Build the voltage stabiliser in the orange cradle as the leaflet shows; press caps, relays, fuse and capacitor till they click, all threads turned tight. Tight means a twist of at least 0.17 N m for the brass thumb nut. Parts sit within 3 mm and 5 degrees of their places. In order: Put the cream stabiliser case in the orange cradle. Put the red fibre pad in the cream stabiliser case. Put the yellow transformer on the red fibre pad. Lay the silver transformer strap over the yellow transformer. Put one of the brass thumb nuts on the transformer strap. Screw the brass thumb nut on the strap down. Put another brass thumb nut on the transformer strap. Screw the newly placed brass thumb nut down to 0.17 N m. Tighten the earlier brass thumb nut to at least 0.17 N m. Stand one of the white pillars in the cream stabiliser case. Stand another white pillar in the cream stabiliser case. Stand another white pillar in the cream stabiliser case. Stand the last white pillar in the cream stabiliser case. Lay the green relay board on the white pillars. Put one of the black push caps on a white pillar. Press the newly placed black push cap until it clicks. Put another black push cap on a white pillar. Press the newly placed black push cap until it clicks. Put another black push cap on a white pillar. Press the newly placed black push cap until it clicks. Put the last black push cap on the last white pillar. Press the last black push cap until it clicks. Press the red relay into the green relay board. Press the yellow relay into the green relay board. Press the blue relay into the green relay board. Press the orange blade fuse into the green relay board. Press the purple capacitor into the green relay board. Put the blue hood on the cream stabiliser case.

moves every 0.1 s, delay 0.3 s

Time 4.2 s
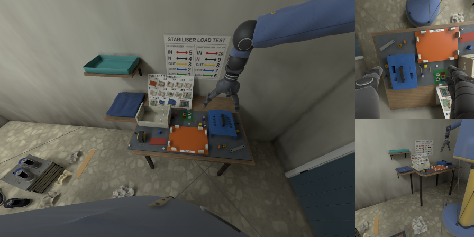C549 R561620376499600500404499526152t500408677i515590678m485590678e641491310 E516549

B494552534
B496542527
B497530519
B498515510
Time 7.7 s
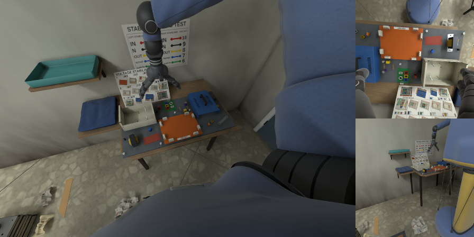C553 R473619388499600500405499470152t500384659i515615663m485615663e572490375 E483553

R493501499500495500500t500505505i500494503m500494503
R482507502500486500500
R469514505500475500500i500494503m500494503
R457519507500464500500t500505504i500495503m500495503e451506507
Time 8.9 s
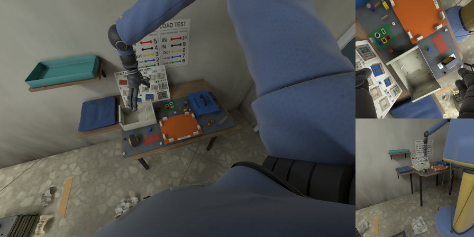C553 R437637395501600499480499402152t500391665i515607666m485607666e532494377 E483553

R480548503501484501500e481549511
R489545500501491501500e489547511
R495537499501496501500
R498525499
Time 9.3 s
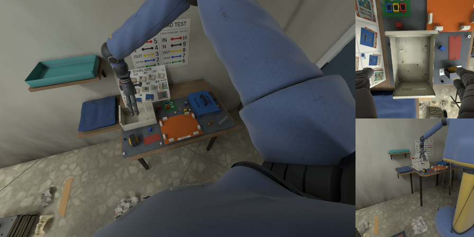C553 R423654399501600499525499403152t500392666i515606667m485606667e514507378 E483553

R499514498501500501500
hold
R500501499
hold
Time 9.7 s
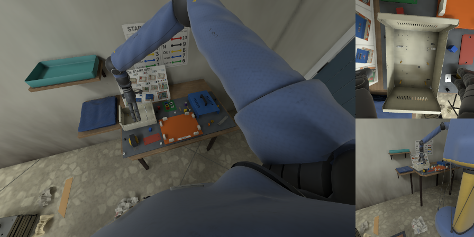C553 R421669399500600499530499405152t500391665i515608667m485608667e510521381 E483553

hold
hold
hold
R499497498
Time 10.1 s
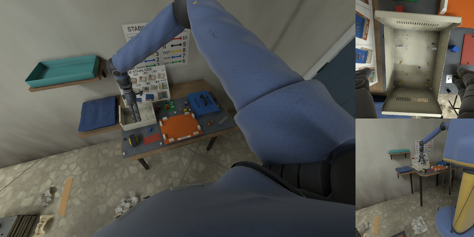C553 R421670399500600500530500405152t500391665i515608667m485608667e510523381 E483553

R498497497
hold
hold
hold
hold
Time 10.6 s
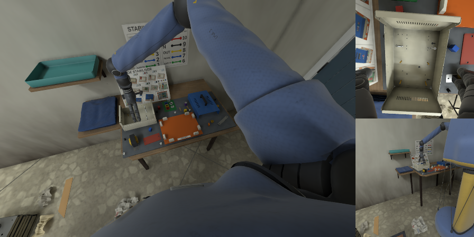C553 R420669398500600500530500405152t500391665i515608667m485608667e510522381 E483553

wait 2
R500507500
R501516500
R501523500e498525504
R500523500e502532506
R500519499e502528505
R499512498
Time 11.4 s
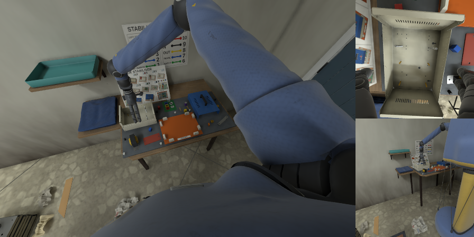C553 R420673399500600500530500405152t500391665i515608667m485608667e509525382 E483553

hold
hold
R500499499
hold
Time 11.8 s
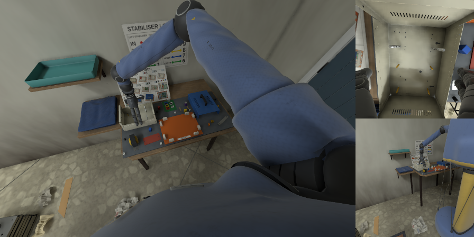C553 R421681399500600500530500405152t500391665i515608667m485608667e510534383 E483553

hold
hold
Rt500507505i500491506m500491506
Rt500510508i500488509m500488509
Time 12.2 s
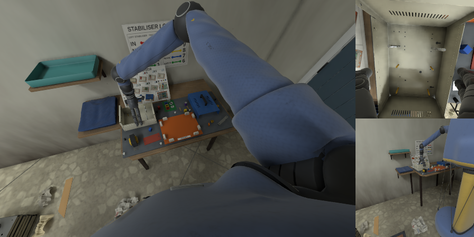C553 R421682399500600500530500405152t500391665i515608667m485608667e510535383 E483553

Rt500510507i500488508m500488508
Rt500511507i500489507m500489507
Rt500504502i500495502m500495502
Rt500513505i500488504m500488504
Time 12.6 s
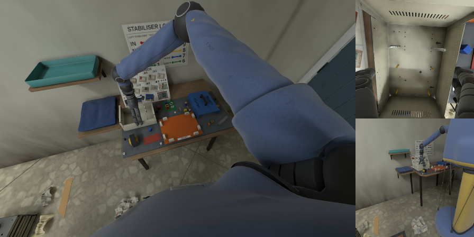C553 R421682399500600500530500405152t500397670i515601672m485601672e510535383 E483553

Rt500522509i500481507m500481507
Rt500525510i500478508m500479508
Rm500479508
Rt500524509
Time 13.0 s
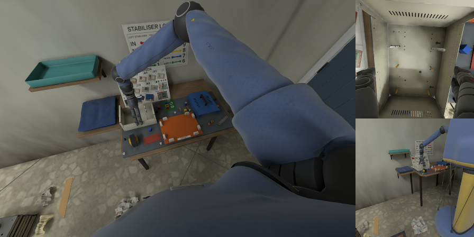C553 R421682399500600500530500405152t500400672i515598673m485598673e510535383 E483553

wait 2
R499490499
R500479499500501500500
R500466499
R501456498500502500500
R505460496500507500500
R512472495500514499500e514490502
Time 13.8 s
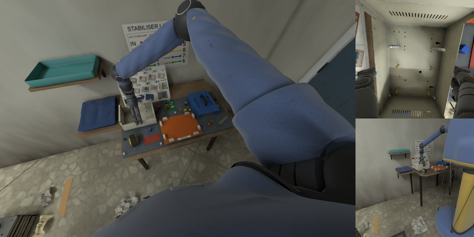C553 R421679399500600500530500404152t500400672i515598674m485598674e511533383 E483553

R521485494500523499500e520499505
R528492493500531500500e529506508
R536496490500539500500e538511510
R540497488499543500500e543514510
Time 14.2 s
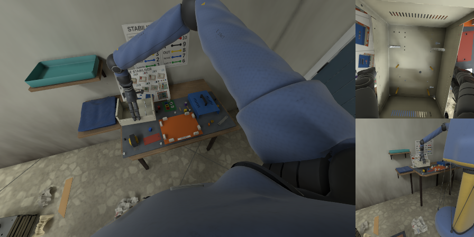C553 R424665398500600500519500402152t500400672i515598674m485598674e517524384 E483553

R542496487499545500500e546516509
R541496488499545500500e543513506
R541497487499545499500e541512504
R541497488499545499500e544515503
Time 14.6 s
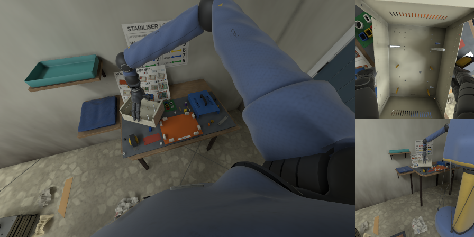C553 R438664394500600501464500407152t500400672i515598674m485598674e534528387 E483553

R542496488500546499500e544513501
R542496488500545500500e545512499
R541496488499545500500e543511497
R542496488499545499500e543510496
